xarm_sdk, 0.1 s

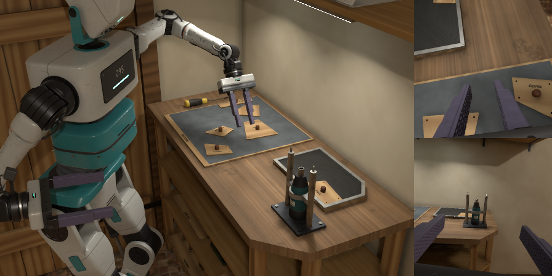R 264 -365 248, 81 58 -7, 58 -81 -6, 128. L 439 343 102, 35 -44 -83, -79 -62 0, 39. Camera 802 -1203 925, -27 83 -49, 95 30 -3
right.set_servo_cartesian([263.8, -365.4, 247.9, -139.0, -84.7, -5.2])
right.set_gripper_position(850)
left.set_servo_cartesian([439.0, 342.6, 102.4, -179.9, -34.0, -51.9])
left.set_gripper_position(262)

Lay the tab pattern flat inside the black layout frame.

right.set_servo_cartesian([264.0, -365.4, 247.8, -139.2, -84.7, -5.0])
left.set_servo_cartesian([396.5, 375.9, 100.4, -179.9, -34.0, -54.4])
